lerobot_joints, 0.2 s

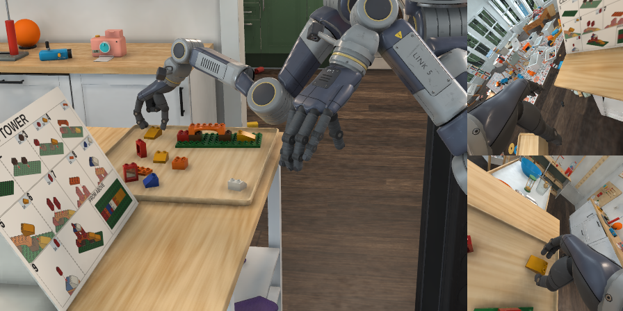R joints -4 46 59 79 -27 -69 -21, 541 -477 39, 0 0 -100, 81 -59 0, 43, tips 15 18 124, 24 76 125, 6 76 125, -10 40 66, -21 39 59. L joints 77 60 -51 131 50 -115 44, 369 345 232, 0 0 -100, -91 -42 -1, 96, tips 15 12 123, 21 -106 124, 4 -106 125, -13 -107 122, -28 -104 102. Torso joints 558. Base. Camera 714 1312 617, -20 -91 -36, -97 23 -4
{"right_j1.pos": -4.1, "right_j2.pos": 46.0, "right_j3.pos": 59.1, "right_j4.pos": 79.0, "right_j5.pos": -26.6, "right_j6.pos": -68.6, "right_j7.pos": -20.8, "right_grip.pos": 45, "right_thumb_x.pos": 14.8, "right_thumb_y.pos": 17.6, "right_thumb_z.pos": 124.3, "right_index_x.pos": 23.6, "right_index_y.pos": 75.9, "right_index_z.pos": 125.2, "right_middle_x.pos": 5.9, "right_middle_y.pos": 75.8, "right_middle_z.pos": 124.9, "right_ring_x.pos": -9.5, "right_ring_y.pos": 40.4, "right_ring_z.pos": 65.8, "right_little_x.pos": -21.3, "right_little_y.pos": 38.7, "right_little_z.pos": 59.3, "left_j1.pos": 77.3, "left_j2.pos": 59.7, "left_j3.pos": -51.2, "left_j4.pos": 131.3, "left_j5.pos": 49.8, "left_j6.pos": -115.4, "left_j7.pos": 43.5, "left_grip.pos": 100, "left_thumb_x.pos": 15.0, "left_thumb_y.pos": 12.0, "left_thumb_z.pos": 123.1, "left_index_x.pos": 21.1, "left_index_y.pos": -105.7, "left_index_z.pos": 124.2, "left_middle_x.pos": 4.0, "left_middle_y.pos": -106.2, "left_middle_z.pos": 125.3, "left_ring_x.pos": -12.5, "left_ring_y.pos": -106.9, "left_ring_z.pos": 121.5, "left_little_x.pos": -28.2, "left_little_y.pos": -104.4, "left_little_z.pos": 102.2, "t1.pos": 558.4, "forward.pos": 0.0, "left.pos": 0.0, "turn_left.pos": 0.0}

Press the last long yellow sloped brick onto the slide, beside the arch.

{"right_j1.pos": -4.2, "right_j2.pos": 44.7, "right_j3.pos": 59.6, "right_j4.pos": 78.0, "right_j5.pos": -25.6, "right_j6.pos": -66.7, "right_j7.pos": -20.3, "right_grip.pos": 45, "right_thumb_x.pos": 14.8, "right_thumb_y.pos": 16.9, "right_thumb_z.pos": 124.3, "right_index_x.pos": 23.6, "right_index_y.pos": 76.4, "right_index_z.pos": 125.2, "right_middle_x.pos": 5.9, "right_middle_y.pos": 76.5, "right_middle_z.pos": 124.8, "right_ring_x.pos": -9.6, "right_ring_y.pos": 40.7, "right_ring_z.pos": 65.1, "right_little_x.pos": -20.7, "right_little_y.pos": 38.8, "right_little_z.pos": 59.4, "left_j1.pos": 77.3, "left_j2.pos": 59.7, "left_j3.pos": -51.2, "left_j4.pos": 131.4, "left_j5.pos": 49.8, "left_j6.pos": -115.4, "left_j7.pos": 43.5, "left_grip.pos": 100, "left_thumb_x.pos": 15.0, "left_thumb_y.pos": 12.0, "left_thumb_z.pos": 123.1, "left_index_x.pos": 21.1, "left_index_y.pos": -105.7, "left_index_z.pos": 124.2, "left_middle_x.pos": 4.0, "left_middle_y.pos": -106.2, "left_middle_z.pos": 125.3, "left_ring_x.pos": -12.6, "left_ring_y.pos": -106.9, "left_ring_z.pos": 121.5, "left_little_x.pos": -28.2, "left_little_y.pos": -104.4, "left_little_z.pos": 102.2, "t1.pos": 558.4, "forward.pos": 0.0, "left.pos": 0.0, "turn_left.pos": 0.0}
